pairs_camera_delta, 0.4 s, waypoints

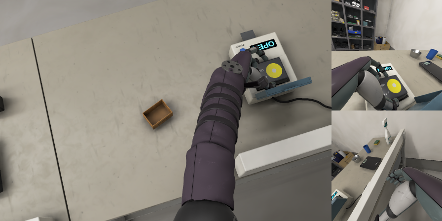R 547 126 739, -52 -28 81, 84 -33 43, 114, tips 15 -24 137, 21 109 141, 4 109 141, -13 110 136, -28 111 118. L 281 -110 997, 76 7 65, 17 94 -30, 42, tips 16 -1 140, 15 -79 140, 7 -38 65, -10 -37 57, -23 -36 52. Camera 1009, -5 -31 -95

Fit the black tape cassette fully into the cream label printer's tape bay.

R: position x=+0 y=+0 z=+0 rotation rx=+0.1 ry=+0.0 rz=+0.0 | L: position x=+2 y=+3 z=+9 rotation rx=+0.1 ry=+0.0 rz=+0.1 grip=-15 thumb thumb_x=+1 thumb_y=-12 thumb_z=+0 index index_x=+1 index_y=+12 index_z=-2 middle middle_x=+0 middle_y=+0 middle_z=+0 ring ring_x=+0 ring_y=+0 ring_z=+0 little little_x=+0 little_y=+0 little_z=+0
